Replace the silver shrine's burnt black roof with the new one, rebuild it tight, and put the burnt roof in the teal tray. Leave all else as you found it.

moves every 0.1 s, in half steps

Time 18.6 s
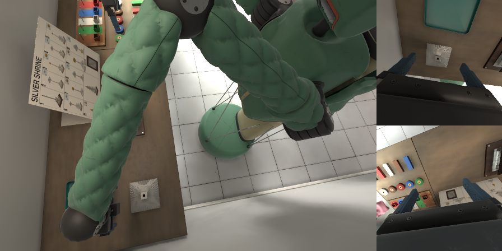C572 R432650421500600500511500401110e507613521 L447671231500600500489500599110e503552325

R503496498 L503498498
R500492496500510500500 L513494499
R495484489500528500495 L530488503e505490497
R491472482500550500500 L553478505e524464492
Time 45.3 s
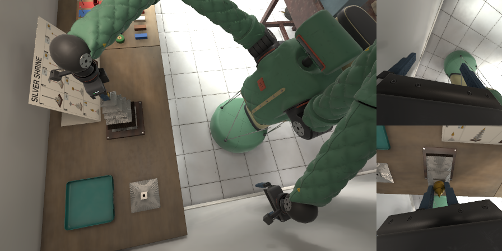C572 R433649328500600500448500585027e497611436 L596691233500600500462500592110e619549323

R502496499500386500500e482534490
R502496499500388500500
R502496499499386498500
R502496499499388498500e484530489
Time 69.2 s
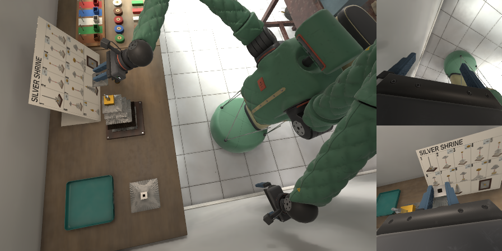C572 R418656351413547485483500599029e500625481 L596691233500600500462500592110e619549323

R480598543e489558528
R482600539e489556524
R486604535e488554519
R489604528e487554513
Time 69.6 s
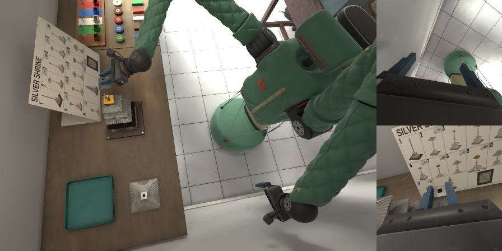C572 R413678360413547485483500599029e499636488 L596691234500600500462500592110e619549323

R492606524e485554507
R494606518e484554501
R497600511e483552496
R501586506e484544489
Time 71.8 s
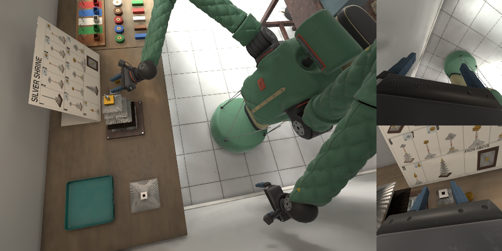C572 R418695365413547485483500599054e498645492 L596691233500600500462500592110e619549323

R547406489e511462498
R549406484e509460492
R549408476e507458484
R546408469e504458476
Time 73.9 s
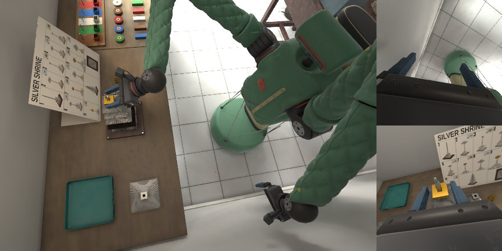C572 R431659327413547485483500599054e495621460 L596691233500600500462500592110e619549323

R503496501500500500460
R503496501500500500460
R503496498500500500460
R503496498
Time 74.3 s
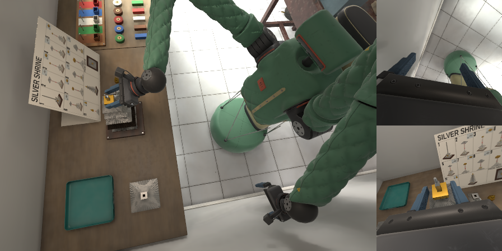C572 R431659327413547485483500599054e495621460 L596691233500600500462500592110e619549323

hold
hold
R502496499500500500460
hold
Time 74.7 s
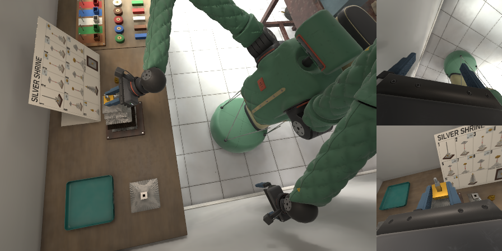C572 R431659327413547485483500599035e495621460 L596691233500600500462500592110e619549323

R504486500
R504466500e504488491
R502436499e509476492
R503406498e514468492
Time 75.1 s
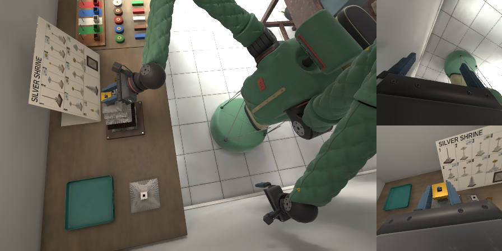C572 R431650327413547485483500599035e497618460 L596691233500600500462500592110e619549323

R506398501e516468492
R510408505
R522440510
R536484513
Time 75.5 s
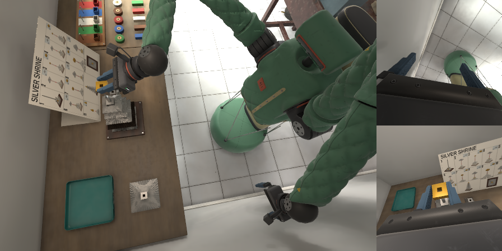C572 R434634329413547485483500599035e501612461 L596691233500600500462500592110e619550323

R548532512
R555566513e492518510
R559588511e488522507
R557596509e484528501
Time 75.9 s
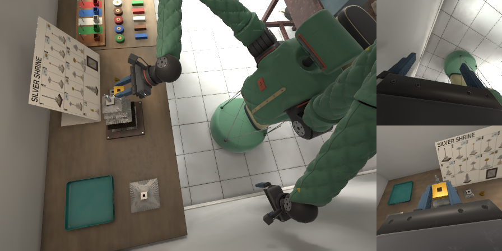C572 R444647331413547485483500599035e500614465 L596691233500600500462500592110e619549323

R554602507e480536494
R551602506e479538489
R550602504e478538488
R547602504e476542480
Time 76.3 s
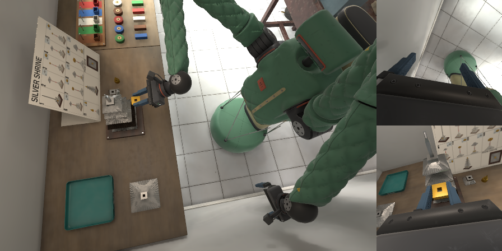C572 R455672333413547485483500599035e497621465 L596691233500600500462500592110e619549323

R544602503e473544476
R543604501e473546472
R539602502e474548469
R538604500e473552468
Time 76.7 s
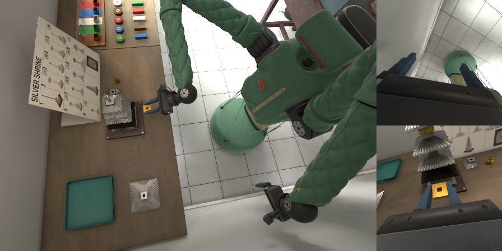C572 R464695334413547485483500599035e492630461 L596691233500600500462500592110e619549323

R532600501e474552467
R524594501e477552467
R514576500e481546474
R507558500e486538481
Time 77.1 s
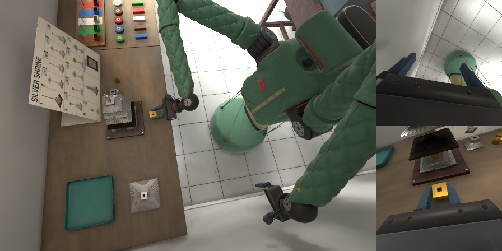C572 R468714334413547485483500599035e487639455 L596691233500600500462500592110e619549323

R504536500
R502516499
R502500499
hold
hold
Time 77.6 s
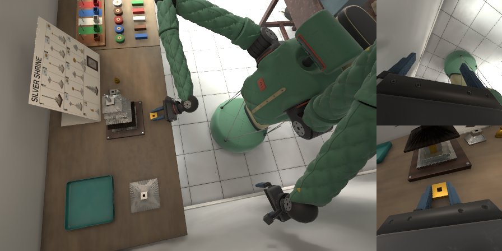C572 R468717334413547485483500599035e486642454 L596691233500600500462500592110e619549323

hold
R502498499500500500519
hold
hold
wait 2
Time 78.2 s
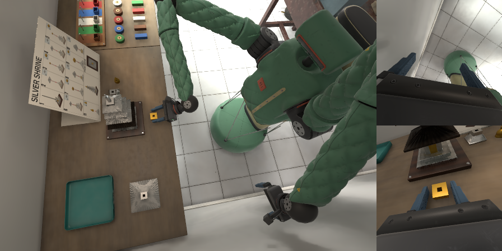C572 R468717334413547485483500599054e486642454 L596691233500600500462500592110e619549323

hold
R503492501
R508476502
R511456503
R507426500e514464510
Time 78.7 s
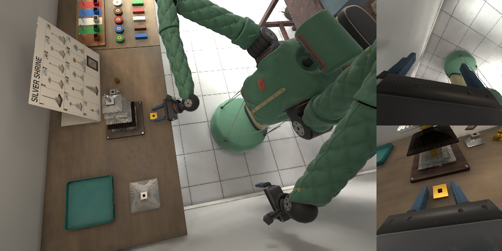C572 R469713334413547485483500599054e487640455 L596691233500600500462500592110e619549323

R499404498e520450513
R485390495e522450519
R472390494e521458522
R462394493e521462518
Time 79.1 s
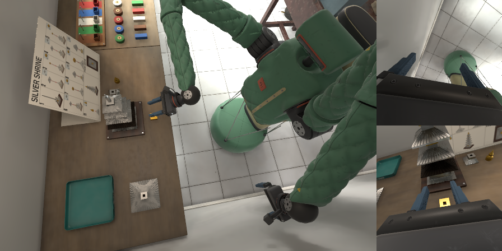C572 R466692333413547485483500599054e492629460 L596691233500600500462500592110e619549323

R457396492e518466514
R454396491e517468508
R449398490e515472505
R446404489e512478500
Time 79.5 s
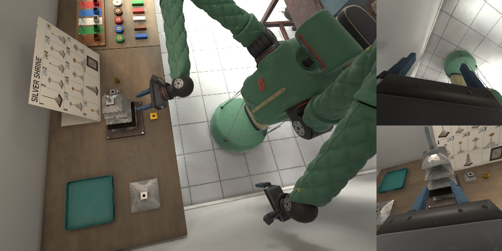C572 R455671332413547485483500599054e496621463 L596691233500600500462500592110e619549323

R439406489e508480495
R434424489e503488489
R430442487e497498483
R436482488e490512480
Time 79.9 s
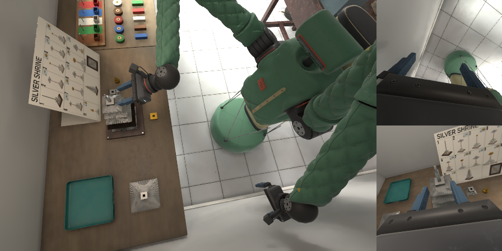C572 R441655329413548485483500599054e498617462 L596691233500600500462500592110e619549323

R449518490
R460536492
R475534494
R489520497
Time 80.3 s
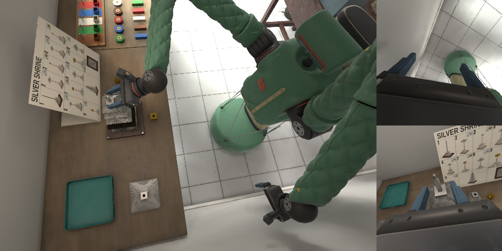C572 R431661327413547485483500599054e495622460 L596691233500600500462500592110e619549323

hold
hold
hold
hold
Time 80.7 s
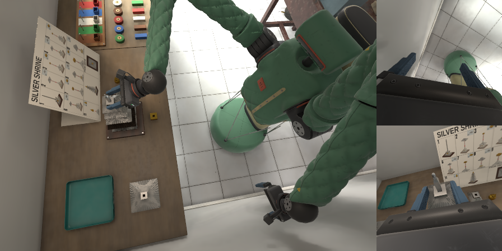C572 R431662327413547485483500599054e495622460 L596691233500600500462500592110e619549323

hold
hold
R502496499501500502460
R503496498501500502460
R504496500500500500460
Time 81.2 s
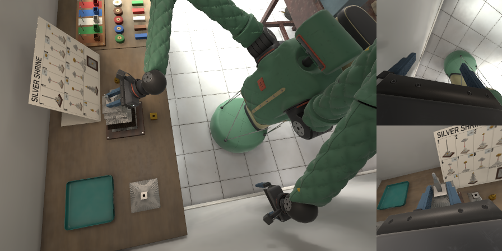C572 R431662327413547485483500599029e495622460 L596691233500600500462500592110e619549323

R503496501500500500465
hold
hold
R503486498
R503464498e504488491
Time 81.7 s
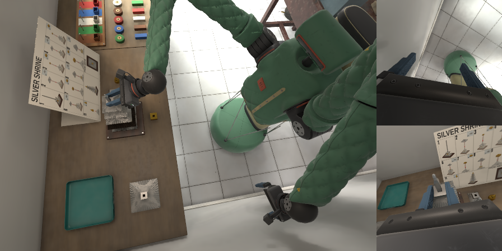C572 R431660327413547485483500599029e495622460 L596691233500600500462500592110e619549323

R503436498e509476492
R504406500e514468492
R503390501e516464492
R504384502e518464491
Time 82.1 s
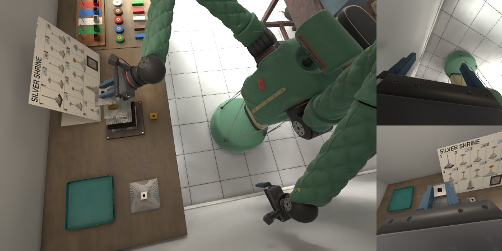C572 R431641328413547485483500599029e499615460 L596691233500600500462500592110e619549323

R506398517e518472506
R509422541e518484529
R514460567
R516506586
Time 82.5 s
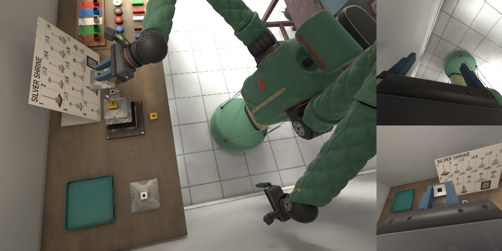C572 R433628338413547485483500598029e503610468 L596691233500600500462500592110e619549323

R517542591500502500500
R515568585e506546577
R515584573e505548568
R515590561e502552560
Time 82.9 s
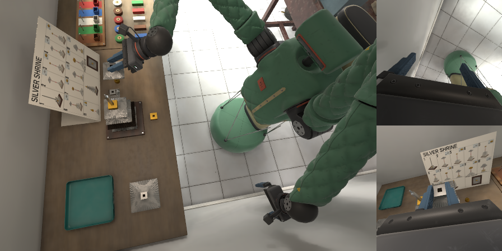C572 R436644355413547485483500599029e506619486 L596691234500600500462500592110e619549323

R513596551e499554548
R510600546e496558543
R508602540e494556536
R509606537e494556532
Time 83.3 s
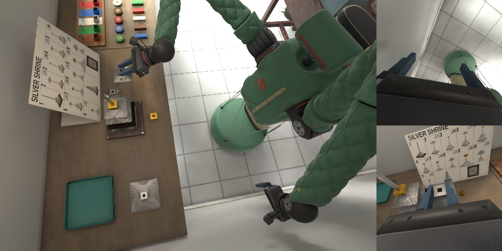C572 R437666365413547485483500599029e506630496 L596691233500600500462500592110e619549323

R507604531e493552523
R506608525e490554518
R506608520e487552510
R505606516e486550504
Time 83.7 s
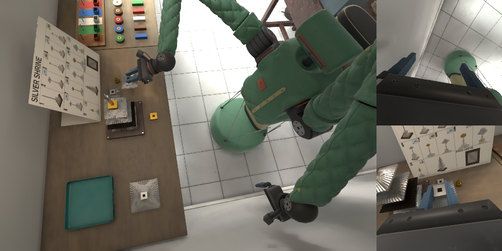C572 R438689371413547486484500599029e505641501 L596691233500600500462500592110e619549323

R506604510e485548498
R503594505e483544496
R502580503e484538493
R503558501e485530488
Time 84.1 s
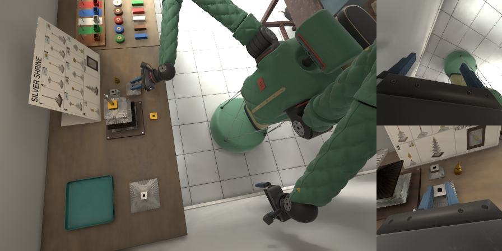C572 R438709372413547486484500599029e502650500 L596691233500600500462500592110e619549323

R504536500e490516492
R502514499
R502500499
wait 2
R502498499500500500525
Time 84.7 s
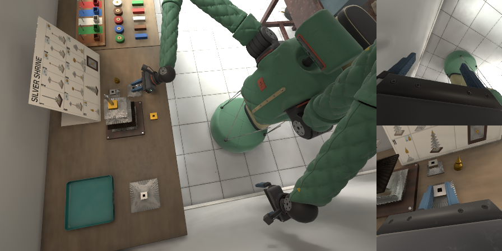C572 R438713372413547486484500599029e501652500 L596691233500600500462500592110e619549323

hold
hold
hold
hold
hold
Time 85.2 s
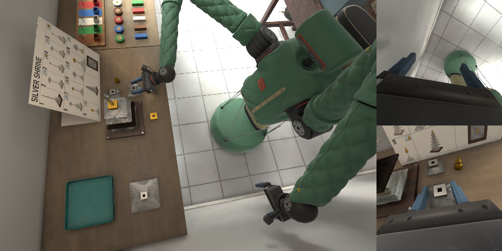C572 R438713372413547486484500599054e501652500 L596691233500600500462500592110e619549323

R504486500
R510470501
R516446499
R522424493e508470502
